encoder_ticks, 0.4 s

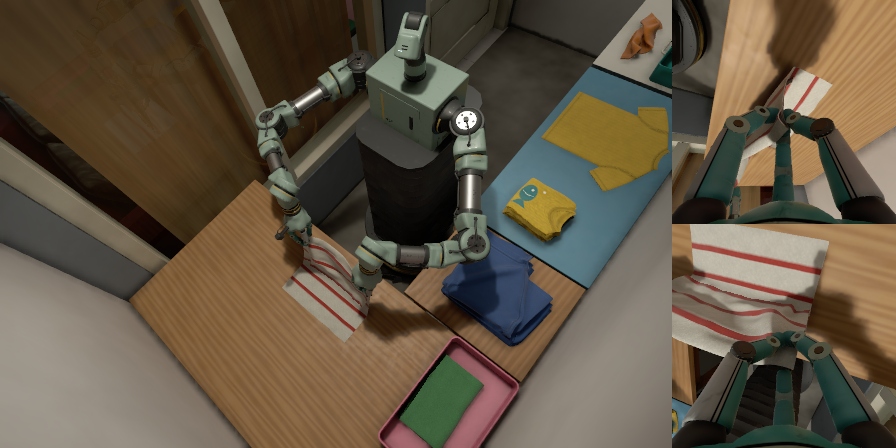R joints 86 21 -85 84 109 -89 -164, 592 -24 940, 18 26 -95, -26 -92 -30, 0, tips 0 -6 147, 6 2 149, -9 6 148. L joints 72 41 -61 93 109 -117 -37, 586 244 940, 21 -7 -97, 52 85 5, 0, tips 0 4 148, 9 -8 147, -5 -4 148. Torso joints 355. Base. Camera 808 612 2204, -23 -42 -88, -68 72 -16
3027,2288,1076,3008,3292,1040,184,0,0,-6,147,6,2,149,-9,6,148,2862,2510,1353,3104,3290,716,1624,0,0,4,148,9,-8,147,-5,-4,148,355,0,0,2048

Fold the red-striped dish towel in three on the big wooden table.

3028,2288,1077,3004,3295,1038,181,46,0,24,127,-33,-19,112,27,-15,115,2867,2507,1351,3095,3295,712,1623,43,0,-26,125,-25,14,117,29,17,114,355,0,0,2048
